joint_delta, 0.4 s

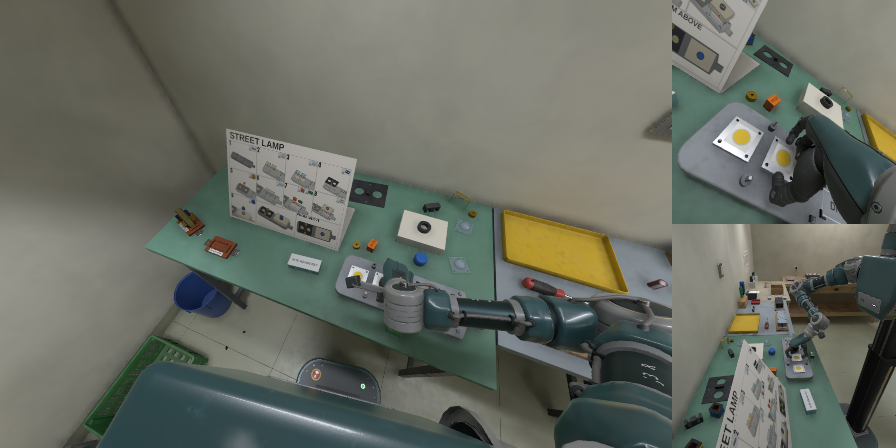R joints 55 46 -104 133 6 -85 109, 370 -70 894, 3 9 -100, 99 -15 2, 30, tips 16 16 111, 16 77 111, 6 45 62, -10 42 56, -22 41 51. Torso joints 800. Base. Camera 123 11 1511, 56 12 -82, 20 -98 0

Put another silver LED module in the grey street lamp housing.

R493499497492491505502485t501520494i502481494m500500500r500500501l501499501 B500500500
